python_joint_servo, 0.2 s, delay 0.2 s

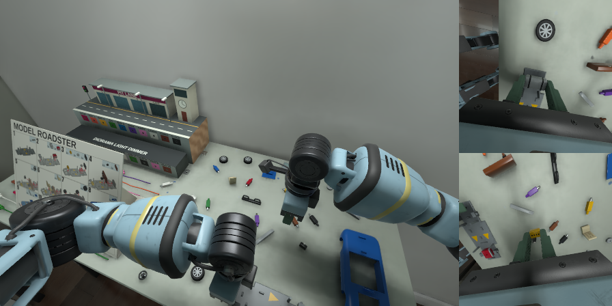R joints 81 35 -67 108 68 -101 -2, 455 -152 100, 1 0 -100, 93 -37 1, 20. L joints 84 14 -90 115 -117 95 -12, 317 -6 45, 1 0 -100, 92 -38 1, 41. Torso joints 452. Base. Head 0 42. Camera 170 0 574, 74 0 -67, 0 -100 0
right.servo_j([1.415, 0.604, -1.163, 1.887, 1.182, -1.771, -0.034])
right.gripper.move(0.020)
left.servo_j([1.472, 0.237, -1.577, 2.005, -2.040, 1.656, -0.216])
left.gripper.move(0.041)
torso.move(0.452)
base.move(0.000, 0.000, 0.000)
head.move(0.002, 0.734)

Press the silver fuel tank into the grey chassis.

right.servo_j([1.415, 0.604, -1.163, 1.885, 1.182, -1.770, -0.037])
right.gripper.move(0.000)
left.servo_j([1.463, 0.238, -1.587, 1.999, -2.053, 1.646, -0.218])
left.gripper.move(0.031)
